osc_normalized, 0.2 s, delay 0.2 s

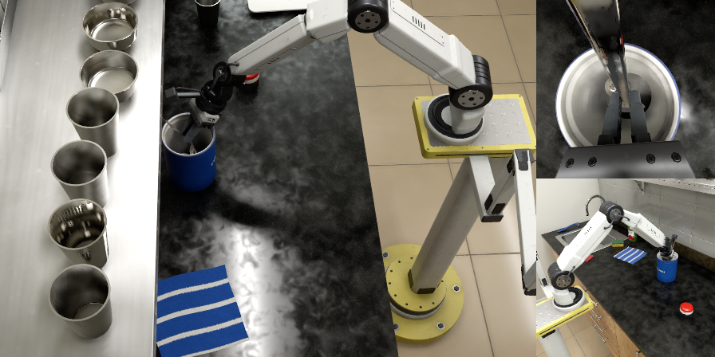R 722 -9 146, 54 26 -80, 39 -92 -4, 10. Camera 639 956 1476, -6 -53 -84, -100 6 4

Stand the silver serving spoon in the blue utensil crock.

[0.000, 0.000, 0.000, 0.000, 0.000, 0.000, 0.32]
